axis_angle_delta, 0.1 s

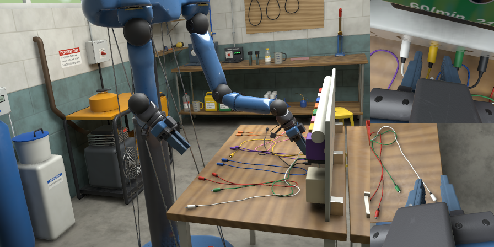R 393 -387 252, 65 20 -73, 30 -95 0, 28. L 626 182 78, 49 14 -86, 27 -96 0, 34. Base. Camera 1162 -1352 681, -59 76 -27, 80 59 -10

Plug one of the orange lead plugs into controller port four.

right position: -0.1 0.0 0.0
left position: -3.1 1.2 1.8; rotation: -0.05 0.06 1.00 10.6
base: 0.0 0.0 0.0
